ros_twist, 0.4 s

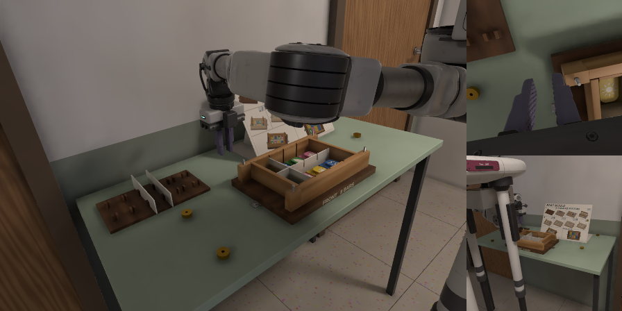R 662 236 127, 4 -1 -100, -2 -100 1, 20. Base. Camera 77 634 445, 73 -53 -44, -61 -79 -7

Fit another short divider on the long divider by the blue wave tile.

twist: {linear: {x: 0.142, y: 0.222, z: -0.001}, angular: {x: 0.00, y: -0.09, z: 0.00}}
gripper: {position: 0.020}
cmd_vel: {linear: {x: 0.000, y: 0.000}, angular: {z: 0.000}}
